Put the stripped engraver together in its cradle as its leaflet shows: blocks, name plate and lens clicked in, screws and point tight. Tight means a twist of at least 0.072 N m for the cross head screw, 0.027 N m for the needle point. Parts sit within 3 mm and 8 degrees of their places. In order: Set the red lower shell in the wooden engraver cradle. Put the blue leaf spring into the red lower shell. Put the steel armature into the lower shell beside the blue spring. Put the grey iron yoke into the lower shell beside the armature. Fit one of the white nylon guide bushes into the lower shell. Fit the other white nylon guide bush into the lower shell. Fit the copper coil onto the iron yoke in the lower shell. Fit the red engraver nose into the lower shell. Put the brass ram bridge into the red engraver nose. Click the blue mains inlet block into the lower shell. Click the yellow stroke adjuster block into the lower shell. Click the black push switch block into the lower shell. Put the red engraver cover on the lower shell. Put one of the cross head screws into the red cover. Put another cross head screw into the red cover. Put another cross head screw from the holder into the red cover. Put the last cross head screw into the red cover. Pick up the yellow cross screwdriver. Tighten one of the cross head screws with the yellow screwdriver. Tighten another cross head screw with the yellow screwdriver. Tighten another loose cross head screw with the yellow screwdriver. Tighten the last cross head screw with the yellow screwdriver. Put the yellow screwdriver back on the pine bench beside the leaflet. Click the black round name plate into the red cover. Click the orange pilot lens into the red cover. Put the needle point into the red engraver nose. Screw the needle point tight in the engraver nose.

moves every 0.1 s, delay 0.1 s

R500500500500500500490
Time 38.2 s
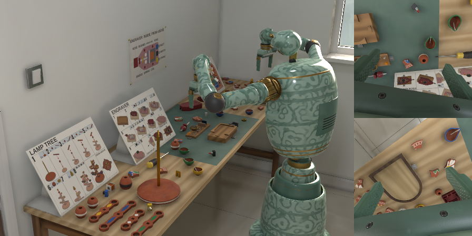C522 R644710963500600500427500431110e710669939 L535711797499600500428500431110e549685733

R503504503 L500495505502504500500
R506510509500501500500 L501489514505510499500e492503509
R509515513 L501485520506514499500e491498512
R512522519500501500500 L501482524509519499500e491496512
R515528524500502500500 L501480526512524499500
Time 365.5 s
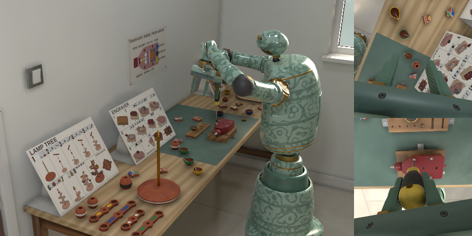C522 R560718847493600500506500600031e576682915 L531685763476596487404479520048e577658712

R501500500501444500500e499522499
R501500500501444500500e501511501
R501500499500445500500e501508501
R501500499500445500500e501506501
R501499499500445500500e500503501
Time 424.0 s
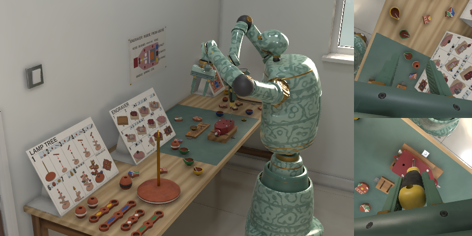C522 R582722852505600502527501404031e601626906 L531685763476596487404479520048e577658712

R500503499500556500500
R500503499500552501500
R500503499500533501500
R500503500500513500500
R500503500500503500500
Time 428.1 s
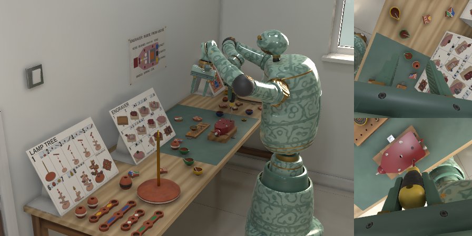C522 R581722853495600505577500564031e582662921 L531685763476596487404479520048e577658712

hold
hold
hold
R501501500500507500500
R501502500500514500500
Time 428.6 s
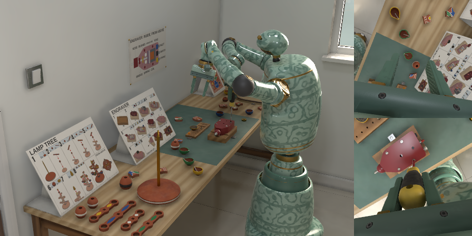C522 R581722852495600505574500568031e582663921 L531685763476596487404479520048e577658712

R500502500500516501500
R500502500500514500500
R500502501500509500500
R500502501500503500500
R500501500500495500500
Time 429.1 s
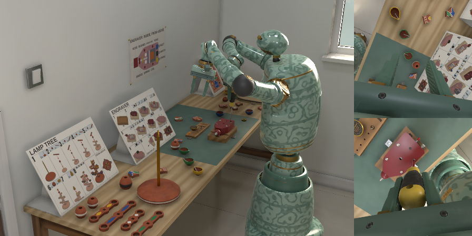C522 R581722853496600506586500551031e583660921 L531685763476596487404479520048e577658712

R500500500500490500500
R501499500500492500500
R501497500
R501495500
R500494500
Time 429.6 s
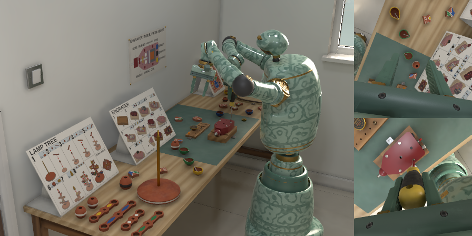C522 R581721852496600506581500559031e583660921 L531685763476596487404479520048e577658712

R500496500
hold
R501499500
hold
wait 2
R496485500 L501500500500500500512
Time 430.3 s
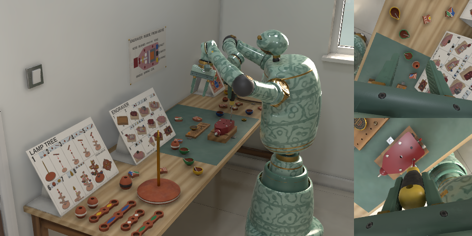C522 R581720852496600506581500559031e583659921 L531685763476596487404479520048e577658712

R488472500497503501500
R472473498488513502500
R456481495478523501500
R448488494471530498500
R448492494468533496500 L500500503
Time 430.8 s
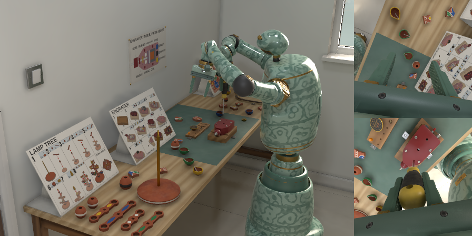C522 R564709851494598479594513530031e588664931 L531686763476596487404479520060e577658712

R450494494468532493500 L501502515504500498500
R453494495470528491500 L503506530509501497500
R459495497477521492500 L504509542515502495500
R467496498484514494500 L504510549520502493500
R482497498492507497500 L505510552523503491500
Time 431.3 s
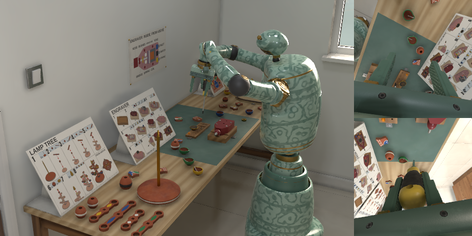C522 R542706849488581442599503484031e589678938 L532688778482598503403481518060e573659715

R495499499 L506509554526503490500
L507508555528503489500
L506508555528503489500
L506507554527503489500
L506506552525503490500
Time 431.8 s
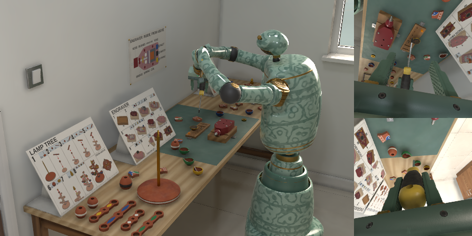C522 R539706849487578439598500480031e589680937 L535694809504585552402493518060e563672721

L505505548521502491500
L504505543517502493500e488518514
L504505536512501495500
L503504528507500498500
L502502516
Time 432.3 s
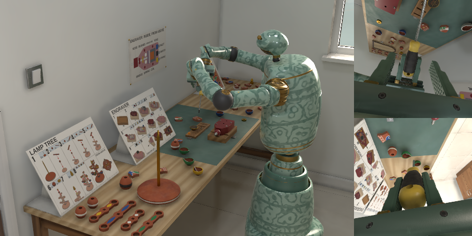C522 R539706849487578439598500480031e589680937 L536696829515568571402500520060e558680727

hold
L501500500501500500500
hold
L500499500
L500501502500500500488
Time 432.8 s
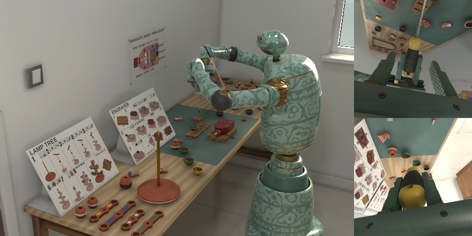C522 R539706849487578439598500480031e589680937 L536697832515567573402499520060e556681730

R500499500 L502510510501500500500
L504521518502501500500
L505524524
L506522525501500500500
L506518521
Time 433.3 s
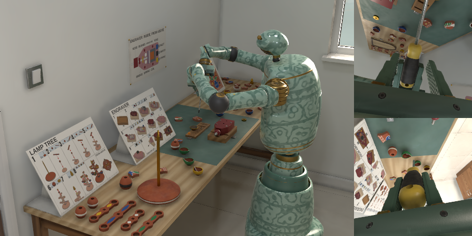C522 R539706849487579439598500480031e589680937 L537705841516566574402499521048e554685734

L505514515
L502507508
hold
hold
hold
L501499500500500500460
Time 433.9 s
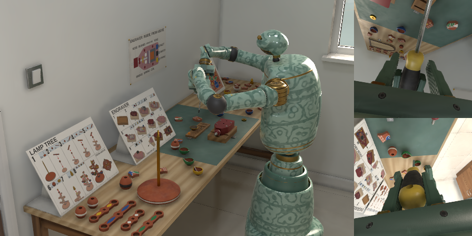C522 R539706849487578439598500480031e589680937 L539710846515565574402499521048e552689738

L501499500500500500460
L501499500500500500460
L501500500500500500490
L501500500500500500490
L501500499500500500490
hold
hold
L501499500
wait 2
R501499500500501500517
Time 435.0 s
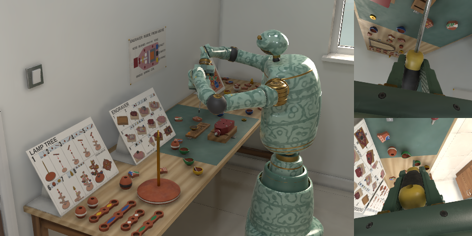C522 R539706849488578439598500480031e589680937 L539710846515565574402499521026e552689738

hold
hold
hold
R501497502
R502491507
R503484512
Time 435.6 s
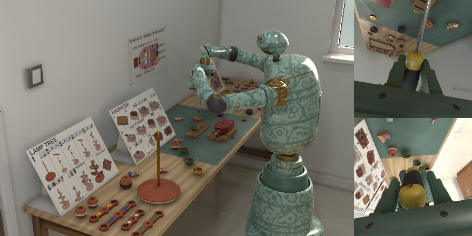C522 R540705849487578439598500479048e590679938 L539710846515565574402499521026e552689738

R504477517
R505473521
R505470523
R504476518
R502487509
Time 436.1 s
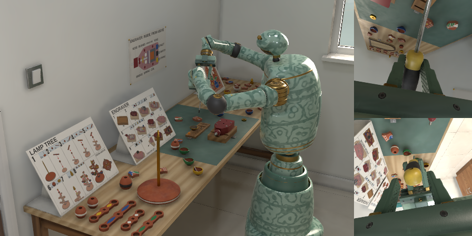C522 R542692860487578439598500479048e595673943 L539710846515565574402499521026e552689738

hold
hold
hold
R506499514503500500500 L492505487497496496500
R511498529508501501500 L482512474493490491500
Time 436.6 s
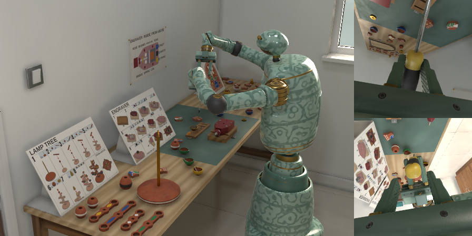C522 R542690861487579440598500480048e596672944 L538710846515566574402500520026e552689737

R514497541513501501500 L476516465490485486500e507492484
R516497547518501501500 L473517461487481483500
R517498551522502500500 L472517460486478482500
R517497552524503500500 L474517462486476483500
R518496553525503501500 L475516464485475483500
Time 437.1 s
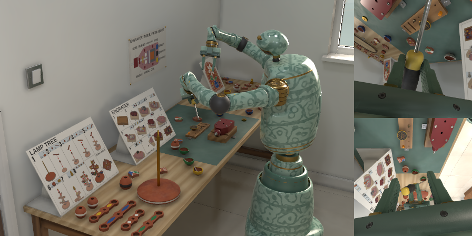C522 R550689885485593466597508478048e608664950 L524720826513576564406530484026e556685730

R518496553525502501500 L477515466485475484500
R518495553524502500500 L478514468486474486500
R517495552523502499500 L478514469486473487500
R516494548520502500500 L479513469486472487500
R515495543516502500500 L480513470487472488500e499488504
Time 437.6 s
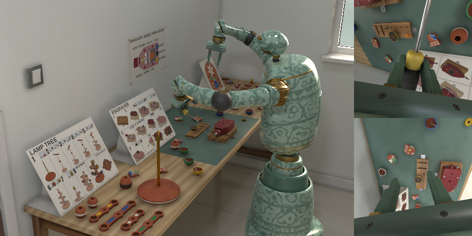C522 R558687911483598504596518479048e618659953 L513727810509586550433543439026e556681729

R513496536511501499500 L479512470487472490500
R511496528506501499500e518497505 L479512470487471491500
R506498516e513497503 L480513469487471491500
R502499505 L480512469488471493500
R501499501501500500500 L479512469488470494500
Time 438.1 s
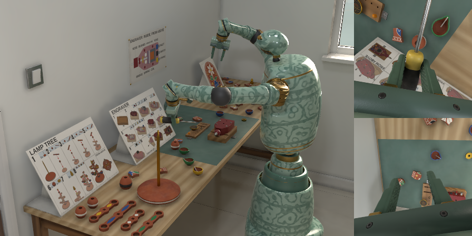C522 R564685927483597520596521480048e627657956 L501735791506595531491532406026e555676733

R501499500 L479513469488469495500
L479514469489469497500
L479517469489469498500
L480524470489469498500
L482531473489469500500
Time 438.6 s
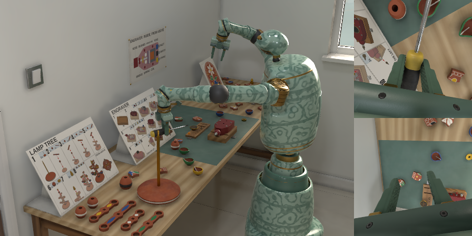C522 R564685927483596521596521480048e627657956 L489744774501599513548511413026e552677739

L485538478490470501500
L488542482491472502500
L491541487493476503500e494528514
L494537491495482503500e497527511
L497530494496489502500
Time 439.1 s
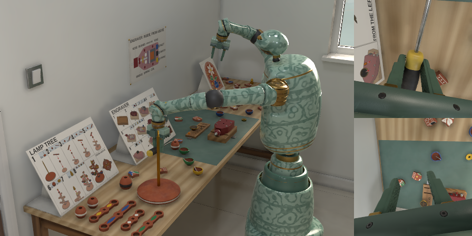C522 R564685927484596521596521480048e627657956 L482765764498600497585500447026e549690748

L498522496498495501500
L499512499500498501500
hold
hold
hold
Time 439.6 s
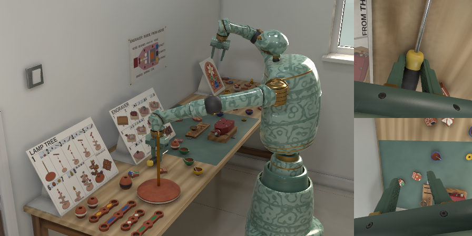C522 R564685927484596521596521480048e627657956 L481773762497600494589500455026e549694750

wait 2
L501500500
L500502500
L500503500
L501503500
L501502500
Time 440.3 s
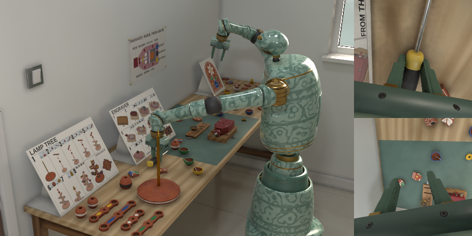C522 R564685927484596521596521480048e627657956 L481774763497600494589500454026e549695751

L500502500
L500503500
L501503500
L501502500
L501499500
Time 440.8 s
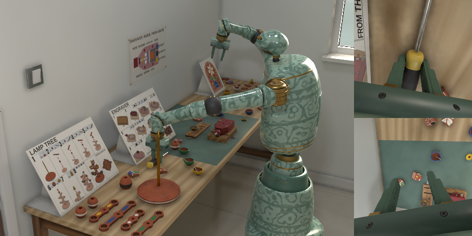C522 R564685927483596521596521480048e627657956 L481775762497600494589500454026e549696751

hold
hold
hold
hold
hold
L500499500500500500516
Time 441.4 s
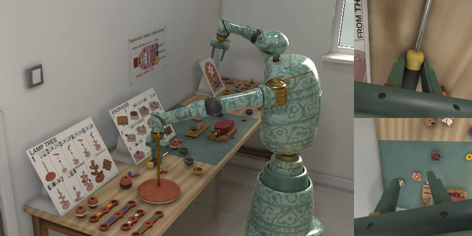C522 R564685927484596521596521480048e627657956 L481775762497600494589500454026e549696751

hold
hold
hold
L500498500
L500495500
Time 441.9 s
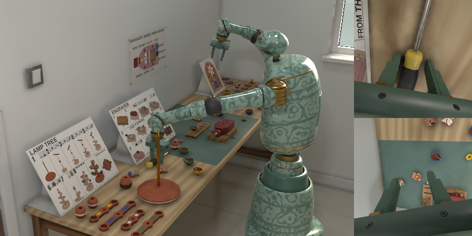C522 R564685927484596521596521480048e627657956 L481775762497600494589500454042e549696751

L501490500
L501485500
L500479499
L500473499
L501476500
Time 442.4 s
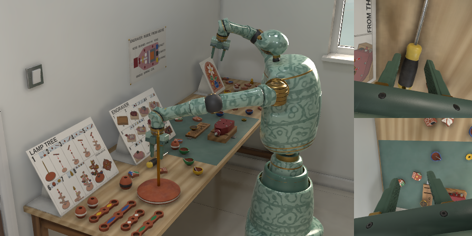C522 R564685927484596521596521480048e627657956 L481766762497600494589500454042e549690748

L501487500
hold
hold
hold
hold
R495510489499503501512
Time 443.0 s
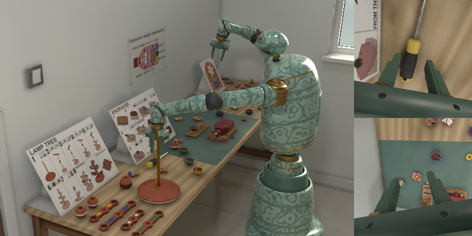C522 R564685927484596521596521480048e627657956 L481763763497600494589500454042e549688747

R488522477498508501500
R484531468496514501500
R482535464494519502500
R482537463493524503500
R481537462493527503500
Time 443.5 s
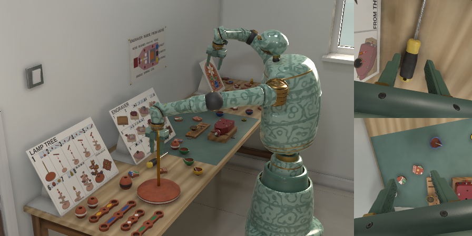C522 R557700913486597518588521456060e614658951 L481763763497600494589500454042e549688747

R481537462492530502500
R481536462492532502500
R482536462492533502500
R482536463492533502500
R482536463493533502500
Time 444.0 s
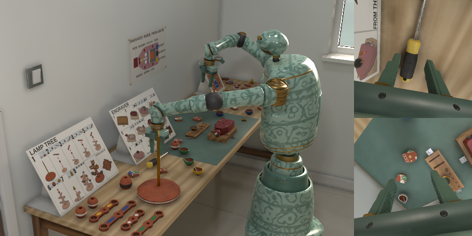C522 R547717895492599513553515417060e599659942 L481763763497600494589500454042e549688747

R482536462493534501500
R481536462494533500500
R481536462494532500500
R482536462495530500500
R482537464495528500500
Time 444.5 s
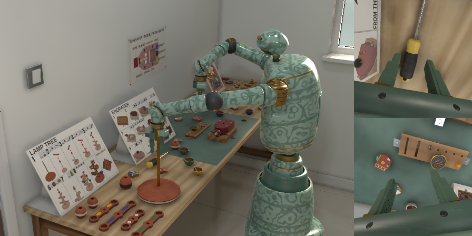C522 R537737875497600505495505400060e583666925 L481763763497600494589500454042e549688747

R485541470496524499500
R489544477497519499500
R494542486498512500500
R498536494499506501500
R500528499
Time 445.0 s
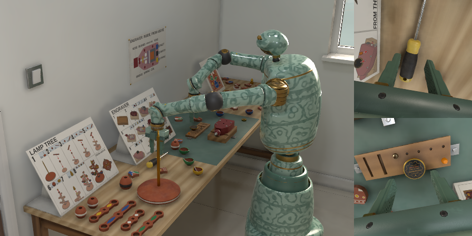C522 R529760861501600500457501410060e574679911 L481763762497600494589500454042e549688747

R500521500
R500512500
hold
hold
hold
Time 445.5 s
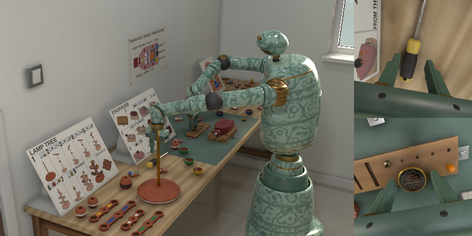C522 R529769861500600500455500411060e573686909 L481763763497600494589500454042e549688747

hold
R501499500500500500497
hold
R500499500500500500497
R500499500500500500497
R501500500500500500497
